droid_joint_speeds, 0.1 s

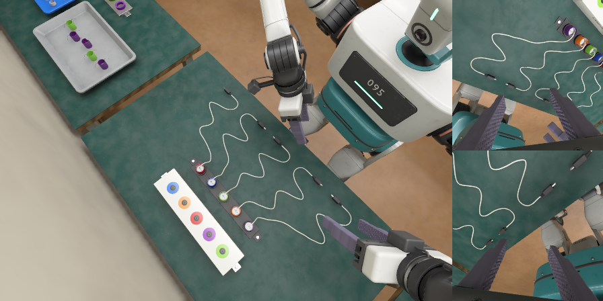R joints 141 35 -122 118 -29 58 -77, 307 -35 938, -20 42 -89, -74 -65 -14, 69. L joints 141 49 -124 89 -34 90 -96, 420 209 1020, -12 -42 -90, 77 -61 18, 74. Torso joints 215. Base. Camera 639 80 1562, -17 -28 -95, -83 55 -1

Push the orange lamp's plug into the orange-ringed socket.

[-0.33, -0.17, -0.13, 0.07, 0.09, -0.72, 0.35, 0.52, -0.05, 0.59, 0.04, 0.45, -0.12, -0.23, 0.63, 0.48, -0.002, 0.000, 0.000, 0.00]
